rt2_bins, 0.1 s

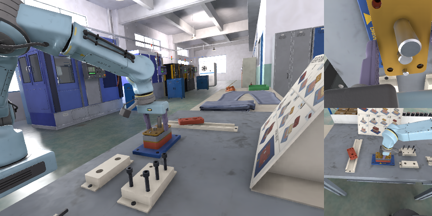R 322 -471 72, 16 0 -99, 0 -100 0, 58. Camera -171 -785 237, 87 46 -18, 45 -89 -8

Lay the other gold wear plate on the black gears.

0 128 128 127 128 128 128 85
